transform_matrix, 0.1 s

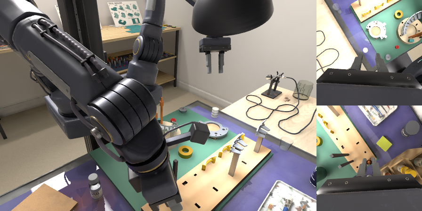R 628 -180 134, 18 30 -94, 86 -50 0, 13. L 359 301 199, 35 -24 -91, -57 -82 0, 35. Base. Camera 795 -361 488, -66 56 -51, 65 76 0
right matrix: 0.471 0.864 0.176 0.628 0.810 -0.503 0.301 -0.180 0.349 0.001 -0.937 0.134; gripper: 0.013
left matrix: 0.740 -0.575 0.350 0.359 -0.522 -0.818 -0.241 0.301 0.425 -0.004 -0.905 0.199; gripper: 0.035
base: 0.000 0.000 0.000

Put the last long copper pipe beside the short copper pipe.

right matrix: 0.471 0.864 0.177 0.629 0.810 -0.503 0.301 -0.180 0.349 0.001 -0.937 0.141; gripper: 0.012
left matrix: 0.740 -0.575 0.350 0.359 -0.521 -0.818 -0.242 0.301 0.425 -0.003 -0.905 0.199
